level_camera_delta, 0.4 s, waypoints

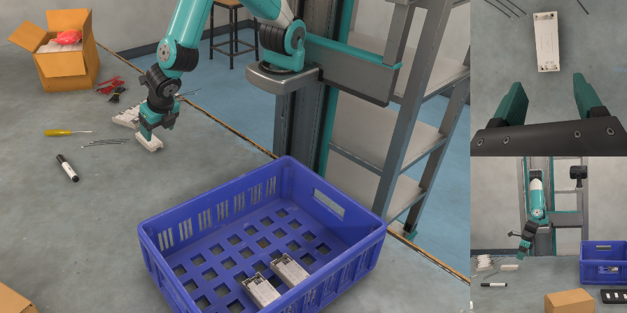R -223 546 888, -26 91 32, 71 -4 70, 65. Camera 1394, -1 59 81, 100 1 0

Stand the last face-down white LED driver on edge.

R471547536501511507500
